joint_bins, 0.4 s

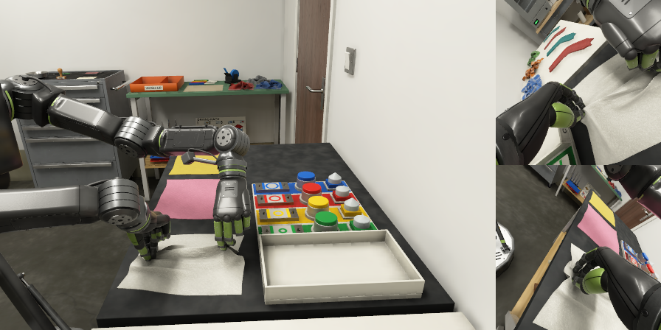R joints 77 -6 -85 42 -66 70 103, 507 129 17, 2 4 -100, -43 90 2, 0, tips 16 44 123, 23 64 124, 6 49 125, -10 43 56, -22 42 51. L joints 67 19 -30 37 69 -79 -67, 663 216 44, 6 1 -100, -40 92 -2, 0, tips 18 -47 123, 24 -60 125, 6 -42 123, -11 -43 56, -22 -41 51. Torso joints 395. Base. Camera 1007 -333 494, -43 82 -38, 89 46 -2

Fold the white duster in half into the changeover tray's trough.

132 130 129 134 129 129 133 0 128 123 131 128 128 128 129 129 130 128 125 136 128 126 135 128 128 128 128 128 128 128 0 128 128 128 128 128 128 128 128 128 128 128 128 128 128 128 128 128 128 128
